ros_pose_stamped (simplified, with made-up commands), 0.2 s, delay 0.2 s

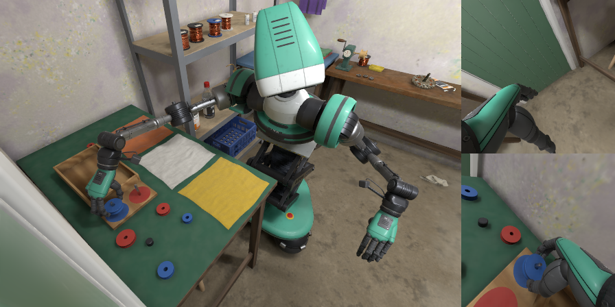R 771 -281 837, 0 0 -100, 97 23 0, 50, tips 16 15 124, 24 80 125, 6 80 125, -10 43 56, -22 42 51. L 311 459 705, 0 0 -100, -100 0 0, 96, tips 15 12 123, 21 -106 124, 4 -106 125, -13 -107 122, -28 -104 102. Base. Camera 895 311 1488, -59 -44 -68, -59 81 -1
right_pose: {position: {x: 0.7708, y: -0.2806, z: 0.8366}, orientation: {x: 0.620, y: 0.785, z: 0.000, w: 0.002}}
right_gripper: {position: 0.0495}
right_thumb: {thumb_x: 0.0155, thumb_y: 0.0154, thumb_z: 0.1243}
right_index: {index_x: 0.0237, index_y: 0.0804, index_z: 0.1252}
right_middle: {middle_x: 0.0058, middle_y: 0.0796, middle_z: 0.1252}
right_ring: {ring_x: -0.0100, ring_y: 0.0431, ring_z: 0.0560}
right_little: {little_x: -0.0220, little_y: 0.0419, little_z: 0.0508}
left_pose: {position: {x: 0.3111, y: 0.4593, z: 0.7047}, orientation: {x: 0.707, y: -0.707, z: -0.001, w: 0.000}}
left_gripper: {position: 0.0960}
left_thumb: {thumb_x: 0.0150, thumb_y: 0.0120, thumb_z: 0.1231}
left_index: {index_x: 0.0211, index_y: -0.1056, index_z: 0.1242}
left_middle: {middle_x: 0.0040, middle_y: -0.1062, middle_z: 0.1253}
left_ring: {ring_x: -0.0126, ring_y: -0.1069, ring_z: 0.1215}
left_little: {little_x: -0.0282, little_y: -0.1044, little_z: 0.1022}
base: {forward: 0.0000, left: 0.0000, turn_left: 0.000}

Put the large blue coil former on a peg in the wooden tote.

right_pose: {position: {x: 0.7704, y: -0.2805, z: 0.8263}, orientation: {x: 0.620, y: 0.785, z: 0.000, w: 0.002}}
right_gripper: {position: 0.0346}
right_thumb: {thumb_x: 0.0174, thumb_y: 0.0385, thumb_z: 0.1198}
right_index: {index_x: 0.0226, index_y: 0.0672, index_z: 0.1235}
right_middle: {middle_x: 0.0064, middle_y: 0.0676, middle_z: 0.1221}
right_ring: {ring_x: -0.0102, ring_y: 0.0429, ring_z: 0.0559}
right_little: {little_x: -0.0215, little_y: 0.0415, little_z: 0.0511}
left_pose: {position: {x: 0.3109, y: 0.4593, z: 0.7046}, orientation: {x: 0.707, y: -0.707, z: -0.001, w: 0.000}}
base: {forward: 0.0000, left: -0.0001, turn_left: 0.000}
